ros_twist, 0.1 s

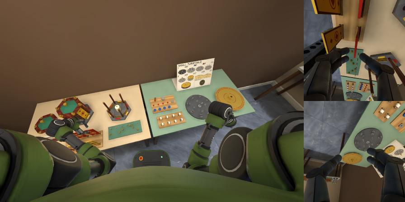R 314 -452 1160, 30 -30 -91, 70 71 0, 61, tips 0 -40 145, 12 38 147, -12 38 147. L 349 490 999, -7 -20 -98, 98 16 -10, 24, tips 0 21 145, 12 -20 147, -12 -20 147. Base. Head -3 60. Camera 98 -3 1823, 50 -3 -87, -5 -100 0

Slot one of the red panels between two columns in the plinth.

right_twist: {linear: {x: 0.000, y: 0.000, z: 0.000}, angular: {x: 0.00, y: 0.00, z: 0.00}}
right_gripper: {position: 0.061}
right_thumb: {thumb_x: 0.000, thumb_y: 0.000, thumb_z: 0.000}
right_index: {index_x: 0.000, index_y: 0.000, index_z: 0.000}
right_middle: {middle_x: 0.000, middle_y: 0.000, middle_z: 0.000}
left_twist: {linear: {x: 0.000, y: 0.000, z: 0.000}, angular: {x: 0.00, y: 0.00, z: 0.00}}
left_gripper: {position: 0.024}
left_thumb: {thumb_x: 0.000, thumb_y: 0.000, thumb_z: 0.000}
left_index: {index_x: 0.000, index_y: 0.000, index_z: 0.000}
left_middle: {middle_x: 0.000, middle_y: 0.000, middle_z: 0.000}
cmd_vel: {linear: {x: 0.000, y: 0.000}, angular: {z: 0.00}}
head: {pan: 0.00, tilt: 0.00}
